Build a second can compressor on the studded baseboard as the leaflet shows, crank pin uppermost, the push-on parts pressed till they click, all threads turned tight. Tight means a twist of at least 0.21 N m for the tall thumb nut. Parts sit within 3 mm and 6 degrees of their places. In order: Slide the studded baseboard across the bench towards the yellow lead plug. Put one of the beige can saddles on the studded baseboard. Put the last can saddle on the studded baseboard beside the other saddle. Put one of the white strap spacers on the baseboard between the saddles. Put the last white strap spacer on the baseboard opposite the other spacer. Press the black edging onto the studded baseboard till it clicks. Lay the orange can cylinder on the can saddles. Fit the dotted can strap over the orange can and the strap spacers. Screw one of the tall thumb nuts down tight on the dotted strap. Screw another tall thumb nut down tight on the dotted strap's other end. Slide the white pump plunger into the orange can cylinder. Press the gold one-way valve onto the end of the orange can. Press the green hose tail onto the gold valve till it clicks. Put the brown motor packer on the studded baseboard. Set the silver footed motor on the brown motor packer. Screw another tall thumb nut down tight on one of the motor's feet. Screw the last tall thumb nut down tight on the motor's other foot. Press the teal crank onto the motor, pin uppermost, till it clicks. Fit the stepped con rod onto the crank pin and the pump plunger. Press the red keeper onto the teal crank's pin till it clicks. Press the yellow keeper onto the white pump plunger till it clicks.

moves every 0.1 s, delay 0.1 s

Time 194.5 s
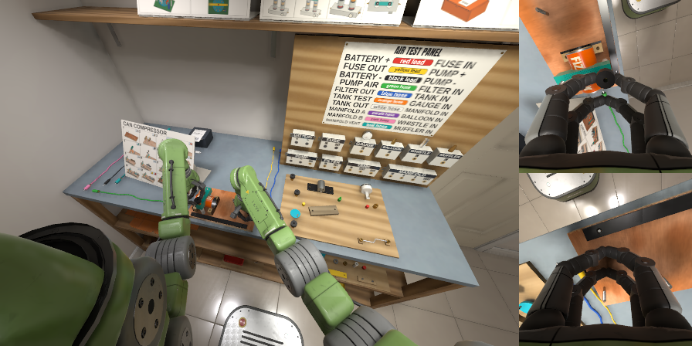C548 R483681347499600500413499549000t518496645i518505645m482505645r482496645e520619280 L429658355500600500443500418019t518517646i518482646m482495642r482505642e445618284

Re501506498 L507500505500555500500e502498502
L508500503500555500500e502500501
L509500501500555500500e502501500
L509500500500556500500e503501498
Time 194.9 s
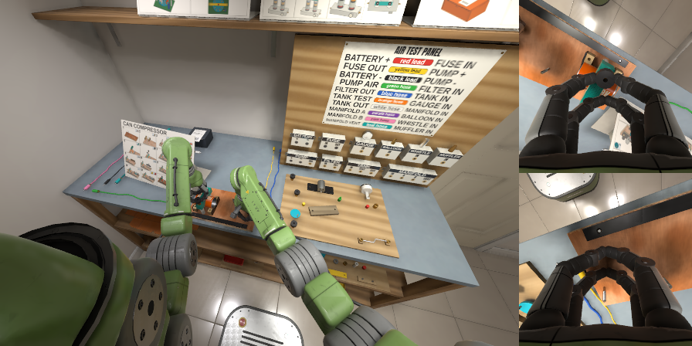C548 R483681347499600500413499549000t518496645i518505645m482505645r482496645e520619280 L432658357500600500401500485019t518517646i518482646m482495642r482505642e446617285

L508500498500553500500e502501498
L506500497500543500500e502502497
L504500498500532500500e501500497
L503500498500527500500
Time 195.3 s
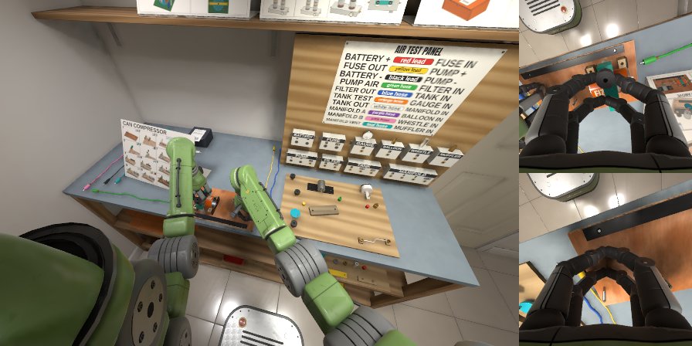C548 R483681347499600500413499549000t519496645i518505645m482505645r482496645e521619280 L435658356500600500417500555019t518517646i518482646m482495642r482505642e447617284

L503500497500526500500
L503500497500525500500
Re501514498 L502500497499525500500e501498498
L502500497499525500500
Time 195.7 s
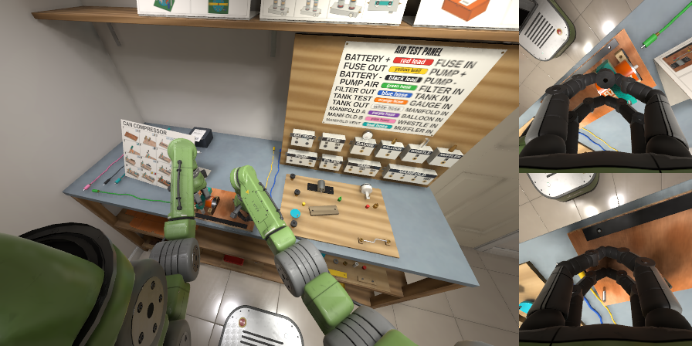C548 R483681347499600500413499549000t519496645i518505645m482505645r482496645e521619280 L437658355500600501444500583019t518517646i518482646m482495642r482505642e447619283

L502499497500525500500
L501500497500525500500e501500496
R503512498 L501500496500525500500
L500500496500525500500
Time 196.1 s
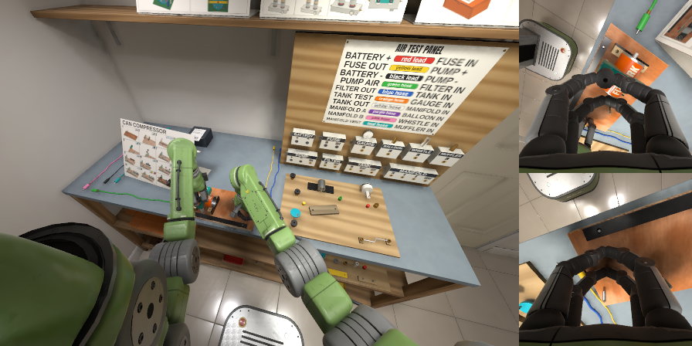C548 R483680347499600500413499549000t518496645i518505645m482505645r482496645e521621280 L437657354500600500478500597019t518517646i518482647m482495642r482505642e447618281

R503513498 L500500496500525500500e500502497
L500500496500525500500e500501498
L499500496500525500500e500501497
L499500496500525500500
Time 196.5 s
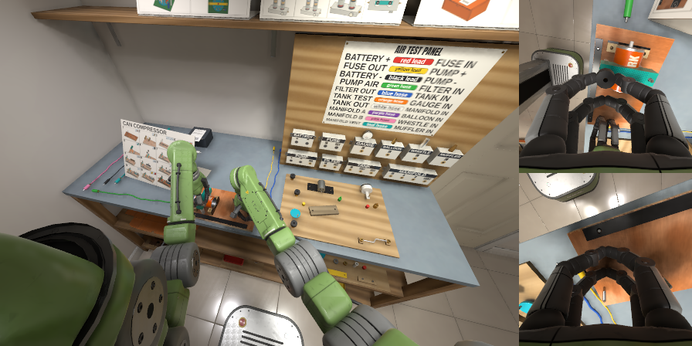C548 R483681347499600500413499549000t519496645i518505645m482505645r482496645e520621280 L437658352500600500514500599019t518517646i518482646m482495642r482505642e448619280

L498500497500526501500
L498500497500526501500
L498499497500524500500
L498500498499515500500
